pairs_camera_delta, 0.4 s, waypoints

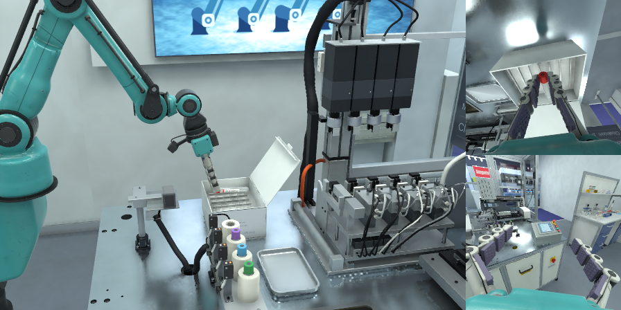R -683 46 702, 94 19 -28, -33 51 -80, 116. L -54 85 1333, 27 88 39, -22 -34 91, 18. Camera 708, 0 -93 -38

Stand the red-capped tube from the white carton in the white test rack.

R: position x=+0 y=+0 z=+0 | L: position x=+4 y=-66 z=-60 rotation rx=-18.4 ry=-20.1 rz=+9.0 grip=-8
